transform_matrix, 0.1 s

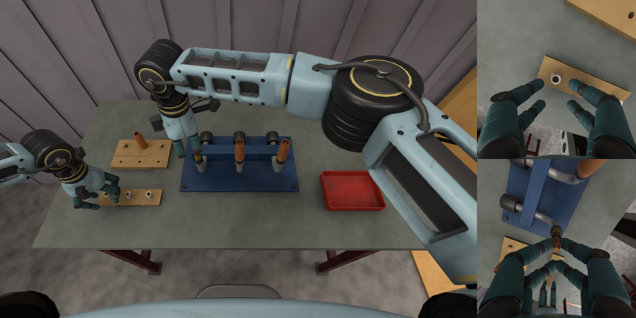R 449 127 183, 0 0 -100, -92 -40 0, 5, tips 18 -10 129, 19 10 130, -19 4 128, -19 -5 128. L 378 371 50, 0 0 -100, 38 -92 0, 34, tips 19 25 131, 19 -25 131, -19 -25 131, -19 25 131. Base. Head 0 57. Camera 125 4 632, 55 0 -84, 0 -100 0
right matrix: 0.396 -0.918 0.001 0.449 -0.918 -0.396 0.000 0.127 0.001 -0.001 -1.000 0.183; gripper: 0.005; thumb: 0.018 -0.010 0.129; index: 0.019 0.010 0.130; middle: -0.019 0.004 0.128; ring: -0.019 -0.005 0.128
left matrix: 0.923 0.385 0.001 0.378 0.385 -0.923 0.001 0.371 0.001 0.000 -1.000 0.050; gripper: 0.034; thumb: 0.019 0.025 0.131; index: 0.019 -0.025 0.131; middle: -0.019 -0.025 0.131; ring: -0.019 0.025 0.131
base: 0.000 0.000 0.000
head: 0.003 0.990

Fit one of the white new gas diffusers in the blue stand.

right matrix: 0.886 -0.464 -0.001 0.440 -0.464 -0.886 -0.001 0.118 0.000 0.001 -1.000 0.184; gripper: 0.000; thumb: 0.018 0.016 0.112; index: 0.019 -0.030 0.098; middle: -0.019 -0.029 0.099; ring: -0.019 0.028 0.100
left matrix: 0.923 0.385 0.001 0.378 0.385 -0.923 0.001 0.371 0.001 -0.001 -1.000 0.050; index: 0.019 -0.026 0.131
